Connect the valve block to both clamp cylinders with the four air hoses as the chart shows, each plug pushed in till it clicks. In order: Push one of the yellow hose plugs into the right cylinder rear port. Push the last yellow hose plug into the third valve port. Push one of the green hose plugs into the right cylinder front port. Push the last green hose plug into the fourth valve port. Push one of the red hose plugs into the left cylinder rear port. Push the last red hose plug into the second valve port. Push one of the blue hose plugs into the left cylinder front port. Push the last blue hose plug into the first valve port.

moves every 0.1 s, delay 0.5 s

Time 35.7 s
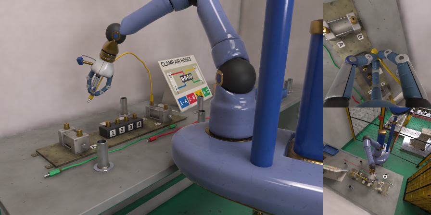C517 R433558503459589519510483598006t500491643i514501644m490502643e531466485

R534520508519494486500
R527529510513496489500i479498488m519499488
R514535511507499495500e481518527
R504533510
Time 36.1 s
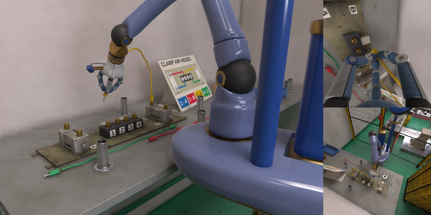C517 R447556505469582548497449586006t500491643i514502644m490502643e532456468

R500524508i480498489
R500514504
R500507502
hold
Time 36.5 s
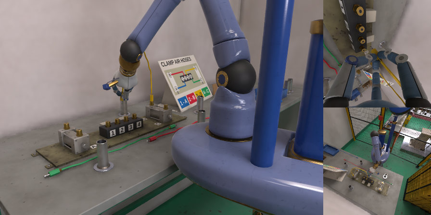C517 R461562508478571566480430569006t500491643i514502644m490502643e528456466

hold
R500500500m520497489
Ri479498488
hold
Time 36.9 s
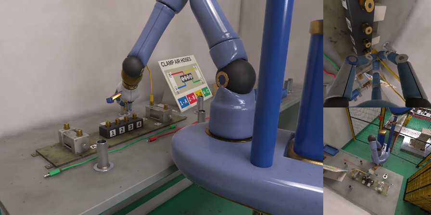C517 R461573511478570568479429567006t500491643i513502644m490503643e522463475

Rm520497488
hold
Ri479499488
hold
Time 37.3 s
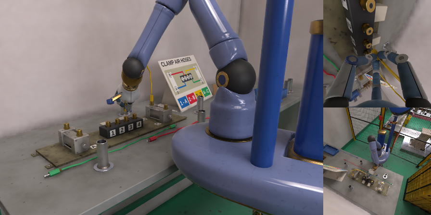C517 R461574512478570568479429567006t500491643i513502644m490503643e522464476

R500499501497500499500
R499499504492501498500
R499500505491501498500
R499503503
R500505500m519497488
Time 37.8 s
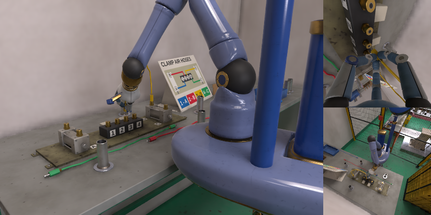C517 R461574512478570568479429567006t500491643i513502644m490503643e522464476

R500507500
R500506500
hold
hold
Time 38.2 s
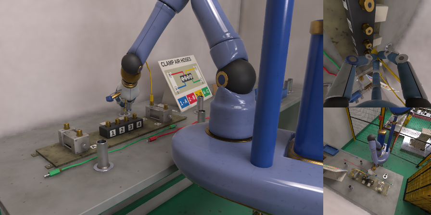C517 R461574513481576562478435573006t500491643i513502644m490503643e524463476

Rt500506497i485497493m514495493
hold
R501502500t500506496i484496491m515494491
R501506500499500501500
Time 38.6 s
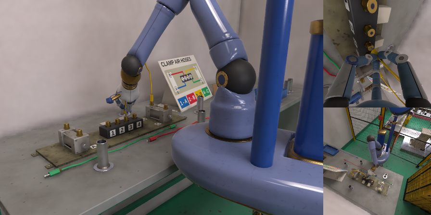C517 R461576513481577561478436574006t500491643i513502644m490503643e523464478

R501510500m516493491
R501511501
R500509500
Rt500502499
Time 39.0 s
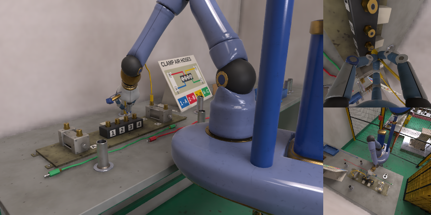C517 R461577513481577561478436574004t500493642i513502644m490503644e523464478

R500503501t500499500i486496493m513494492
R501497501t500491503i495501497m504500497
R500492502t500482506i506507502m492507502
R498487504500499499500t500481506i510509503m488510503
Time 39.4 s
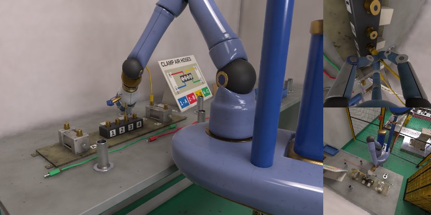C517 R461579513480577561479436574003t500495640i513503644m490504644e522466479

R497488504501499498500i511511504m487511504
R498494502t500494501i507507502m492506502
Ri502503500m497502500
hold
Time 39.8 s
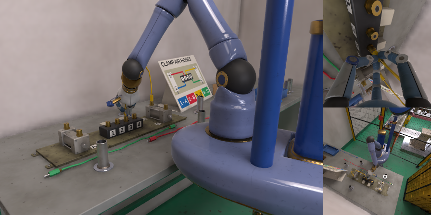C517 R461579513480577560479436574005t500493641i513502644m489503644e522466479

Rt500505500i495498500m505497500
Ri496498500
Rt500505500i496498500
Rt500505500i496497500m505497500
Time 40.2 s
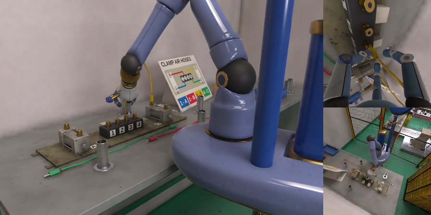C517 R460576514481577561477436574035t500475647i523512647m478513647e523464477

Rt500505500i496498500m505497500
Rt500505500i496498500m505497500
Rt500505500i495497500m505497500
Rt500499500m505497500
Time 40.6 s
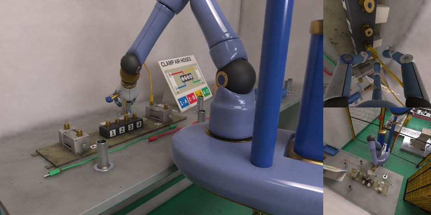C517 R460575514481577561477436574028t500479647i520512647m481511647e523464477

R500500501i496497500m505497500
Ri495497500m505497500
Ri495497500m506497500
Ri495497500m501499499
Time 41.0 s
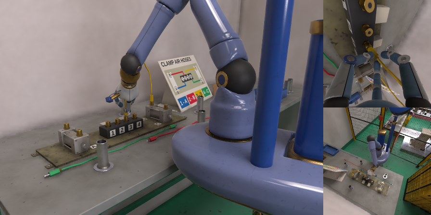C517 R460575514481577561477436574018t500483647i516509647m486508647e523464477

R500502500t500504499i496498498m505497497
R500505499t500510496i488493493m514492492
R501508499t500515493i482490487m520489487
R501510498t500516492i479488485m523486484
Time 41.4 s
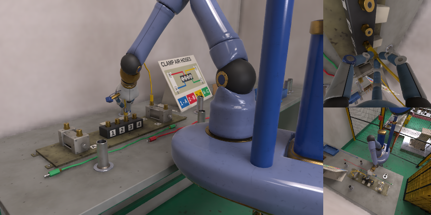C517 R460575514481577561477436574012t500482647i511506647m491506648e523464477

R500512498
R500514499
R500513499
hold
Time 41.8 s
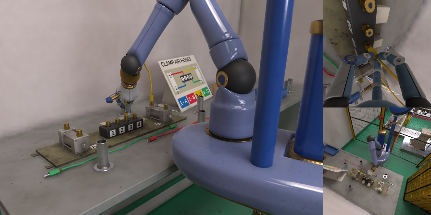C517 R460576514481577561477436573008t500485646i510506647m492506647e523464477

hold
hold
R499505502
R499500503t500508496m521484485
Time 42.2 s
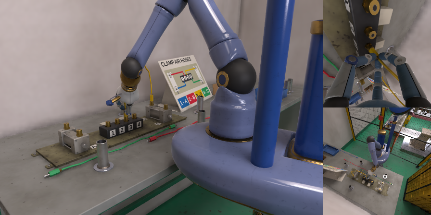C517 R461578513480576562477435573007t500490644i510508647m492508647e521465479

R499498503t500503498i486489490m513489490
R499496501t500493501i501499497m497498497
R502488492t500486502i511506500m486506500
R506479482499498499500t500486501i513508500m484508500
R510473475499493494500t500490501i513508501m485508501
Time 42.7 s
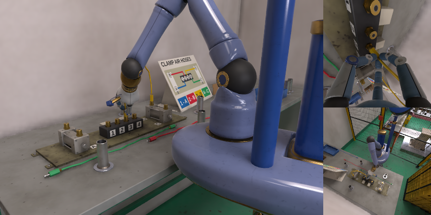C517 R461578513480576562477435573007t500491644i510509647m493509647e521465478

R511474474498488487500i506504501m493504501
R511477477497485483500t500500501i502501500m499501500
R512481480497482480500t500501500m501500500e516489484
R513484484497481479500
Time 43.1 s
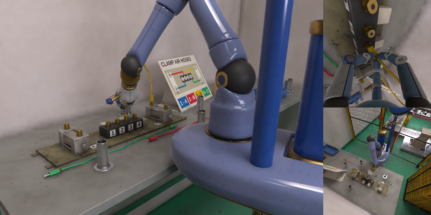C517 R461576512481577561477436574013t500483645i512507645m489506645e523463476

R516488489497481479500
R518492495497481479500
R520496501497481479500
R520500506496482479500
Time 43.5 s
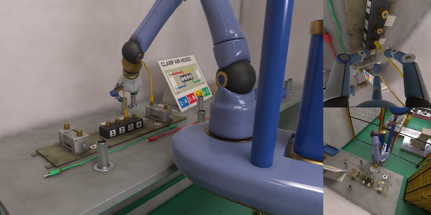C517 R466565502484581556457443570039t500473647i524514647m476514647e531455464

R519503508497482478500
R518505510497481479500
R517506511497481479500
R516507511497482479500
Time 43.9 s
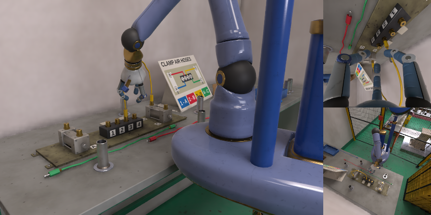C517 R473560497495586550425464555037t500474646i523513646m477513646e536452459

R515508511497481479500e494511524
R514509511498481479500
R515509511498482480500
R515510511498481480500
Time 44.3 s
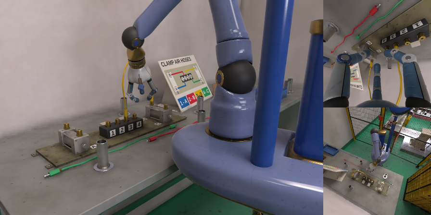C517 R481561499509588546406493532037t500474646i523513646m477513646e537453463

R515511511497481479500
R515513511497482479500
R514514510498482480500
R514517510498481480500
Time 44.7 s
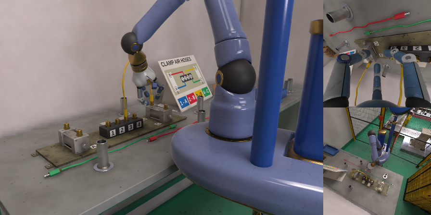C517 R488564504523586546403524505037t500474646i523513646m477513646e535457472

R513519510498481480500t500496500i503502500m497502500e485520520
R512523511497481479500t500492500i506504500m494504500
R512526511497482481500
R511527511499487486500m496502500
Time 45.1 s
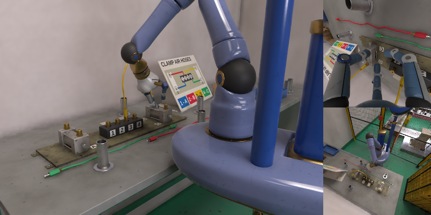C517 R495569509535579550417551478037t500474646i523513646m477513646e531462479

R510527510500492491500
R507523507500496496500
R505517505e497514511
R502510503
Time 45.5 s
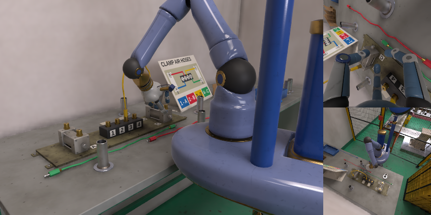C517 R501577514542569558445571455043t500470646i526515646m475515646e524470488

R501505501
hold
R500500500
hold
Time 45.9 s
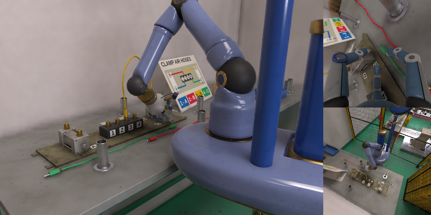C517 R505588518544564563464577448052t500466646i529517646m471517647e518479494

hold
hold
R502504503t500504500i497498500m504498500
R505509507
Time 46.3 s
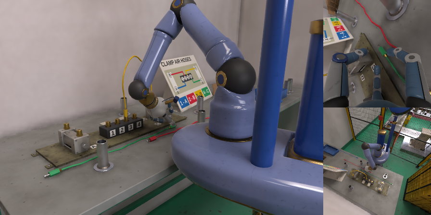C517 R505591519544564563463577448052t500466646i529517646m471517647e518482496

R507515509499501500500t500504500i497498500m504498500
R507519509t500504500i497498500m504498500
R505519508t500504500i497498500m504498500
R504516505t500504500i497498500m504498500
R503513503t500503500i497498500
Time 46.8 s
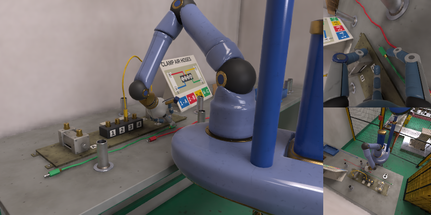C517 R506592520544564563463577448049t500468646i528517646m472516647e518483496

R502513503t500503499i496498499m503505500
R503514504499501499500t500508497i489497496m510503498
R503515504t500509497i488498496m511505498
R503514504t500511496i485498495m514505498e497514507
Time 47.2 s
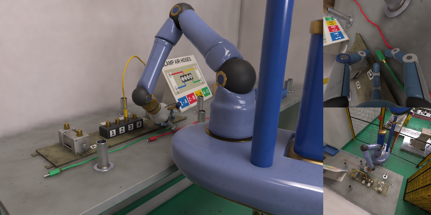C517 R508599523544564563463577448036t500473646i525514646m479508645e517488500

R503511503t500510497i486501496m512508499e498512506
Rt500508497i488502497m511509500
R502507502t500505499i493505500m506511503
R502501503t500507498i492504499m508510502
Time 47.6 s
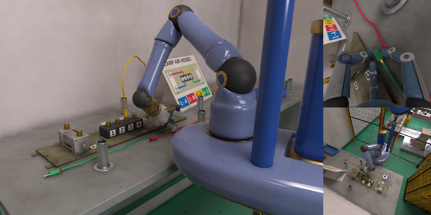C517 R508601523544565562462576447023t500479645i520504643m483496641e517489501

R502494503t500508497i490503498m509510500
R502488502t500509496i488501496m511507498
R501485501t500508497i487497495m512504497
R500489500i488495494
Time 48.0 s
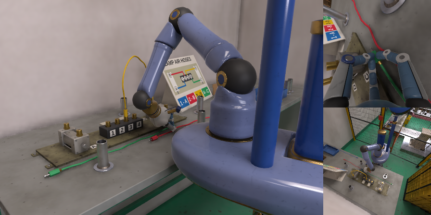C517 R508602523544565562462576447011t500485643i512498640m490491637e517491502

R500500500
Rm512502496
hold
Rt500507496i494495496m512499495
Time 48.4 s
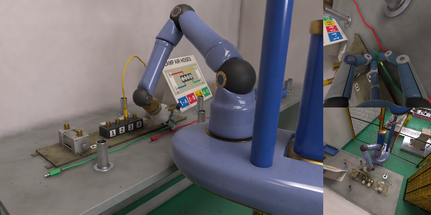C517 R509599524545565562462576447006t500490643i511506643m491496640e518489501

hold
Rt500507497
Ri494496496m513499495
Rt500495504i508504506m495509506
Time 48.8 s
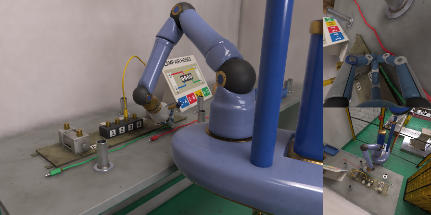C517 R509598524545565562463576447000t500491643i504503641m492498641e518487500

Rt500499503i505502506m498507506
Rt500500502m500506504
Rt500496501i505503502m496504502
R500499500t500489500i509505500m490507500
R500497500t500484500i513508500m483512500
R498493497t500482500i516509500m476515500
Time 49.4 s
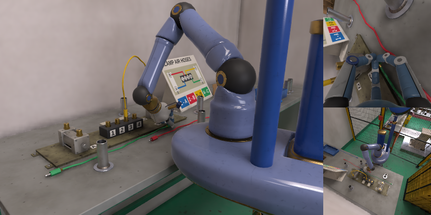C517 R509598524545565562463576447002t500489645i507504643m491502644e518487500

R495489494t500486500i513507500m474516500
R495492495m478513500
R498496498m494504500
R500499500m505497501
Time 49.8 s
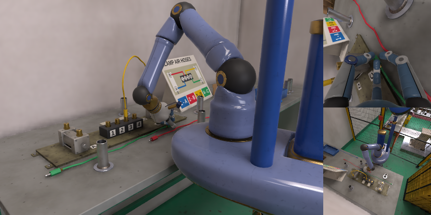C517 R509598524545565562462576447016t500483647i514508646m488506645e518487500

Ri501501500m509495501
Rm507495501
hold
hold
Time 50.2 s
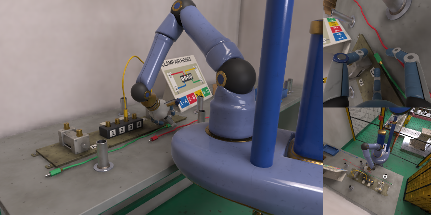C517 R507594522545565562463576447057t500466647i528516646m462522645e518484498

hold
R495498507504510505500t500505500i496498500m504498500
R491498513508520509500i491495500m508496500
R493504510509521509500t500505500i496498500m504498500e495513507
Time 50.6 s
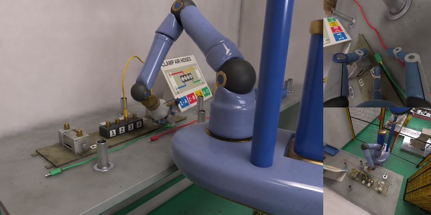C517 R507594522545565562463576447053t500466647i529517646m469518646e518484498

R498511503507516507500t500505500i496497500m504498500
R500512500504509504500t500503500i499500500
R500510499t500504499i494496498m506497498
R503505496t500502500i498499500m502499500
R507502494499499499500t500501500i500500501
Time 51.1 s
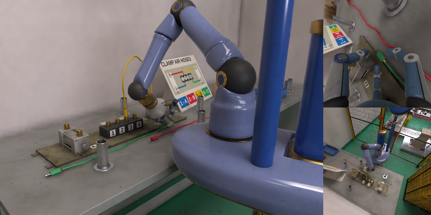C517 R506594525549564559451576458045t500470647i527515647m473515647e518485498

R509502493496498496500t500499501i502501501
R510502493492496493500t500496500i504502500m497504501
R512501491491493493500t500496500i504502500m496507501
R516500488492492494500t500498500i502501500
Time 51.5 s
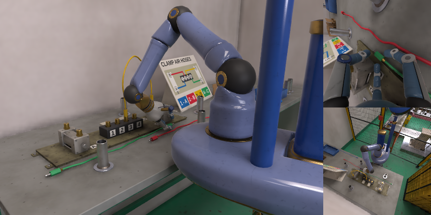C517 R505598526554564555440575472036t500474646i522513646m477513646e515490501

R518499485495491496500t500495500i505503500m493509501e507494499
R518498485498491498500e506493498
R510493492t500496500m497502500
R501489499t500498500m499500500
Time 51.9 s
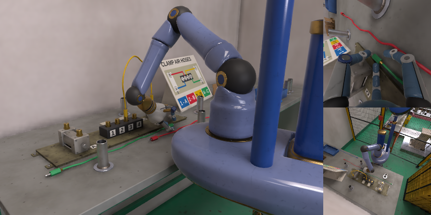C517 R509599523555564553445576466035t500474647i522513647m478510646e516490501

R492489502i501501500
R488491501500500499500t500499500m500499500
R490494501
R495497500
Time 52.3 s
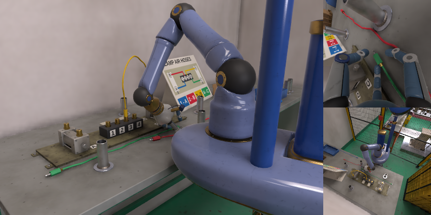C517 R515598517552565556455576453048t500469647i527516647m471518647e518487500

hold
R499500500
Rm501499500
hold
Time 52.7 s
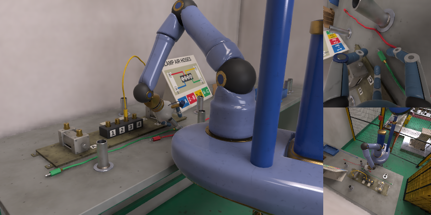C517 R513594517552565556456576453052t500467647i529517647m470518647e519484498

hold
R502503502500504500500t500505500i496497500m505497500
R502507504500508500500
R502510505500512500500t500505500i496497500m505497500
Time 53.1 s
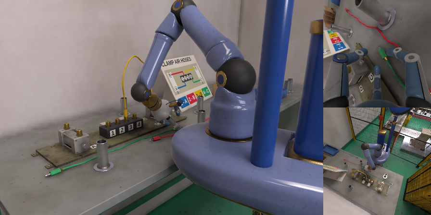C517 R512593517552564556456577453052t500466647i529517647m470518647e518484497

R502511504500515500500t500505500i496498500m505497500
R502512504500513500500t500501500i499499500m502499500e500516511
R502513503500510500500t500505498i493496498m507496497
R501512502t500502500i498499500m501499500
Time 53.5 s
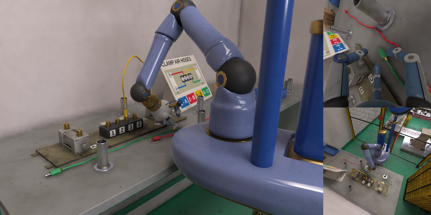C517 R512594517554564554454577455047t500469647i528516647m473516647e518484498

R501511501500502500500t500504499i495499499m505499499
R501511501t500508497i490499497m510498497
R502512501t500509497i489501497m511500497
R502510501t500511496i487501496m513500496
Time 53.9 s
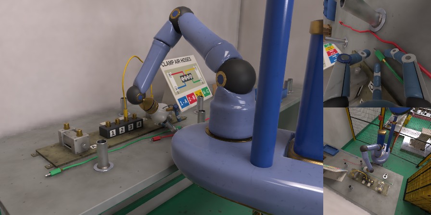C517 R514599519563564543447577464037t500473647i524513646m478513647e517490502

Rt500509497i488502497m512502497
hold
R502506501t500510496i488503497m512502496
R502500501
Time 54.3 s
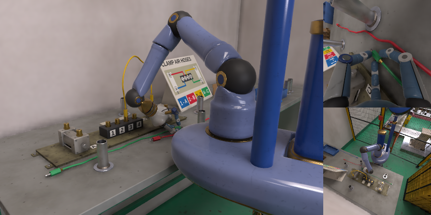C517 R513603519565564541446577466018t500480644i516501642m485501642e516494503

R502493501
R502487501
R501483500t500502499i488498494m512498494
R500488500t500501500i490499495m511499495
hold
